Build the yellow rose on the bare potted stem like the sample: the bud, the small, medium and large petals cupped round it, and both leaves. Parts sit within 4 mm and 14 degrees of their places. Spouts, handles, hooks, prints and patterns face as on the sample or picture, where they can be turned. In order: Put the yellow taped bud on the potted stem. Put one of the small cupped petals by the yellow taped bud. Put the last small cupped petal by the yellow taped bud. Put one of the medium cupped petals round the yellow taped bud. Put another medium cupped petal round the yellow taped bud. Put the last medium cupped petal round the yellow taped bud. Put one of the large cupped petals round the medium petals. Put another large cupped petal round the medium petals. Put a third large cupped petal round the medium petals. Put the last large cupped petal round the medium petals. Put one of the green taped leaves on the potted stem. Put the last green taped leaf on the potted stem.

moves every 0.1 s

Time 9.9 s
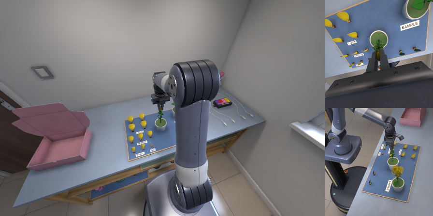C545 R501635379500600501594500533009e521537306

R501500500
hold
hold
R500499499
hold
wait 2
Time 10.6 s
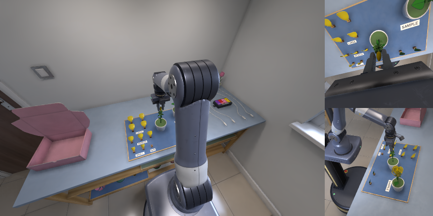C545 R501635379500600500594500533019e521537306

R501498500
R501495500
R501488499
R501482497
R503478490
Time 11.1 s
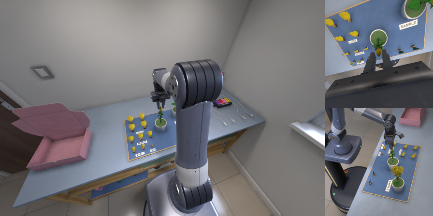C545 R502629378500600500594500533019e522536304

R503480480500500499514
R498494468498500499500
R490511460
R481527460497501499500
R474537462
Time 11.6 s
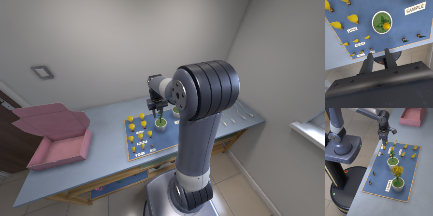C545 R496634360502600497595499532033e522533293

R470543465497500500500
R468544468498500500500
R467546470498500500500
R467546471
R469547474499500500500
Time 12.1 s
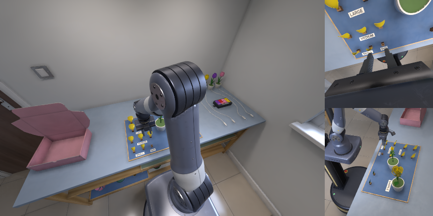C545 R479658343503600494595499532033e512536299

R472546478499500500500
R481542484
R490536489
R496527494
R500518498
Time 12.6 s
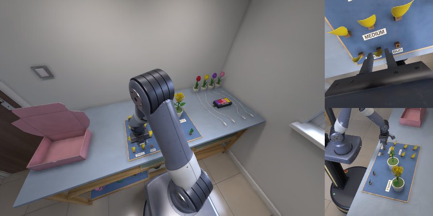C545 R471678336504600493595499532033e497545309

R501511499
R501505500
R501501500
hold
hold
R501500499500500500497
